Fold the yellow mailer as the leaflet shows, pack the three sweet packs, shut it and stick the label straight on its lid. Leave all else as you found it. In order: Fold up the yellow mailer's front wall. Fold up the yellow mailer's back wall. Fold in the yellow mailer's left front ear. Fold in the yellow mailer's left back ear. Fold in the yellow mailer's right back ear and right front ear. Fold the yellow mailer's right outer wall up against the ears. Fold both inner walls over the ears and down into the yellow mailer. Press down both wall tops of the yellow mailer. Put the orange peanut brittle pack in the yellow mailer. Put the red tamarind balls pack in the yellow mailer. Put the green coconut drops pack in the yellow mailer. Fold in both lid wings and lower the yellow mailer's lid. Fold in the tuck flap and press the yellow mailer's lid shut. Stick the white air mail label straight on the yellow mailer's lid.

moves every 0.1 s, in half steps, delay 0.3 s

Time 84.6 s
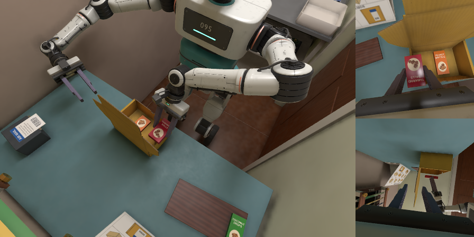C561 R418656361567521429573499568050e421625464 L490673332477593470422500562057e569583325

L494582499
L500564497
L500540497500500503509
L500520500
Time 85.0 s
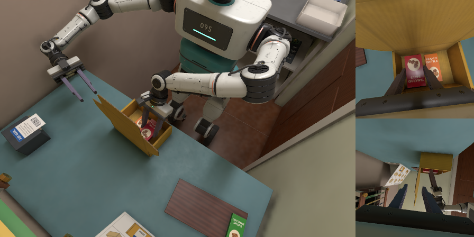C561 R418656361567521428573499568050e421625464 L478686335478593471422500562057e557592328

hold
hold
hold
hold
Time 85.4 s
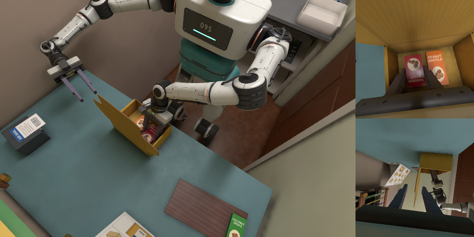C561 R418656361567521428573499568050e421625464 L478696335476593471422500562057e555598328

hold
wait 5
L500480500
L500454500
L502422499e512452503
